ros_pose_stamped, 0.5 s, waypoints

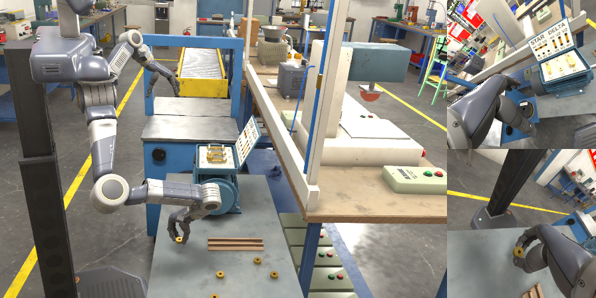R 300 -339 800, 0 -1 -100, -50 87 -1, 18, tips 16 28 124, 24 63 125, 7 60 125, -10 42 57, -22 42 51. L 351 88 1182, 0 0 -100, -100 0 0, 96, tips 15 12 123, 21 -106 124, 4 -106 125, -13 -107 122, -28 -104 102. Base. Camera 10 -1350 1631, 36 83 -42, 93 -37 5
right_pose: {position: {x: 0.3002, y: -0.3385, z: 0.8004}, orientation: {x: 0.258, y: -0.966, z: 0.003, w: 0.001}}
right_gripper: {position: 0.0184}
right_thumb: {thumb_x: 0.0156, thumb_y: 0.0282, thumb_z: 0.1245}
right_index: {index_x: 0.0242, index_y: 0.0629, index_z: 0.1251}
right_middle: {middle_x: 0.0066, middle_y: 0.0604, middle_z: 0.1255}
right_ring: {ring_x: -0.0102, ring_y: 0.0421, ring_z: 0.0565}
right_little: {little_x: -0.0217, little_y: 0.0416, little_z: 0.0513}
left_pose: {position: {x: 0.3510, y: 0.0877, z: 1.1820}, orientation: {x: -0.707, y: 0.707, z: 0.002, w: 0.000}}
left_gripper: {position: 0.0960}
left_thumb: {thumb_x: 0.0150, thumb_y: 0.0120, thumb_z: 0.1231}
left_index: {index_x: 0.0211, index_y: -0.1056, index_z: 0.1242}
left_middle: {middle_x: 0.0040, middle_y: -0.1062, middle_z: 0.1253}
left_ring: {ring_x: -0.0126, ring_y: -0.1069, ring_z: 0.1215}
left_little: {little_x: -0.0282, little_y: -0.1044, little_z: 0.1022}
base: {forward: 0.0000, left: 0.0000, turn_left: 0.000}

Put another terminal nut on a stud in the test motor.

right_pose: {position: {x: 0.3899, y: -0.2656, z: 0.9392}, orientation: {x: 0.304, y: -0.953, z: 0.004, w: -0.001}}
right_gripper: {position: 0.0035}
right_thumb: {thumb_x: 0.0166, thumb_y: 0.0412, thumb_z: 0.1205}
right_index: {index_x: 0.0232, index_y: 0.0573, index_z: 0.1233}
right_middle: {middle_x: 0.0062, middle_y: 0.0537, middle_z: 0.1227}
right_ring: {ring_x: -0.0106, ring_y: 0.0423, ring_z: 0.0562}
right_little: {little_x: -0.0213, little_y: 0.0415, little_z: 0.0515}
left_pose: {position: {x: 0.3514, y: 0.0879, z: 1.1818}, orientation: {x: -0.707, y: 0.707, z: 0.001, w: 0.000}}
